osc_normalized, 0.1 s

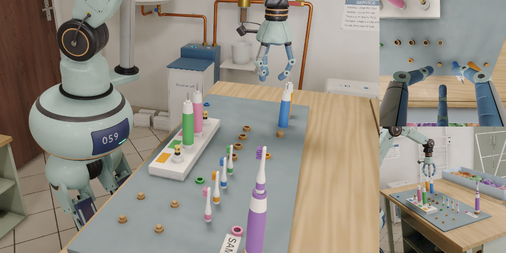R 450 273 190, 0 0 -100, 16 99 0, 43, tips 0 -30 147, 25 14 146, -26 15 146. Base. Camera 895 -604 486, -58 69 -43, 76 64 0

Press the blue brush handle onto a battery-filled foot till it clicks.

[0.043, 0.120, -0.025, 0.000, 0.000, 0.000, 0.40, 0.000, 0.000, 0.000, 0.000, 0.000, 0.000, 0.000, 0.000, 0.000, 0.000, 0.000, 0.000]
